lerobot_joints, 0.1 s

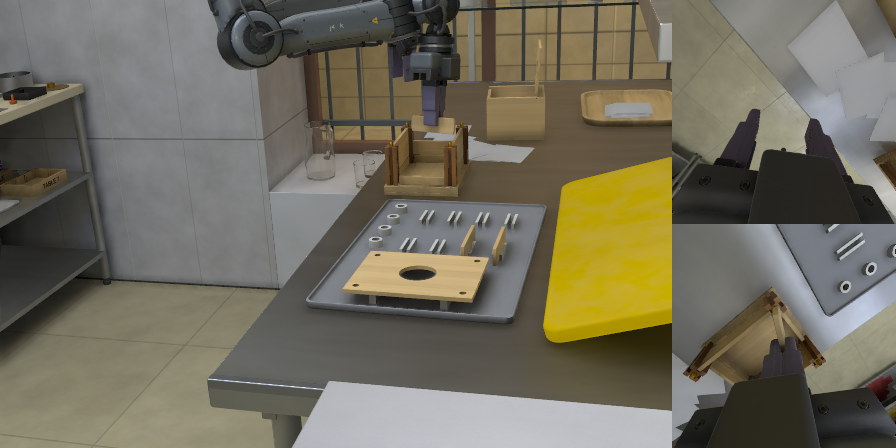R joints 11 7 -25 91 17 -106 49, 449 -182 140, -8 -15 -99, -67 -72 17, 5. L joints 1 -1 8 100 -6 -101 20, 436 289 142, 0 1 -100, 38 -92 0, 56. Torso joints 658. Base. Camera 264 -1773 523, -1 94 -34, 100 -2 -7
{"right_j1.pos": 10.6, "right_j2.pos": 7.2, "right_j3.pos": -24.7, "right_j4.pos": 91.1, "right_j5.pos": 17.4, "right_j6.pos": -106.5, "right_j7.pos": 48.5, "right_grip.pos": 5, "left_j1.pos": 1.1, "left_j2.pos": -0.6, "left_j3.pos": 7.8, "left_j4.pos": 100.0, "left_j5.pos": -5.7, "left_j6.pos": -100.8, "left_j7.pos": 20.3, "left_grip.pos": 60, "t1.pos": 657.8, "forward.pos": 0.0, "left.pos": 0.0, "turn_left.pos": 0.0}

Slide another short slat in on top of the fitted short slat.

{"right_j1.pos": 14.3, "right_j2.pos": 4.0, "right_j3.pos": -30.5, "right_j4.pos": 86.6, "right_j5.pos": 14.0, "right_j6.pos": -106.4, "right_j7.pos": 46.9, "right_grip.pos": 0, "left_j1.pos": 1.1, "left_j2.pos": -0.7, "left_j3.pos": 7.8, "left_j4.pos": 100.0, "left_j5.pos": -5.7, "left_j6.pos": -100.8, "left_j7.pos": 20.3, "left_grip.pos": 60, "t1.pos": 657.8, "forward.pos": 0.0, "left.pos": -0.1, "turn_left.pos": 0.0}
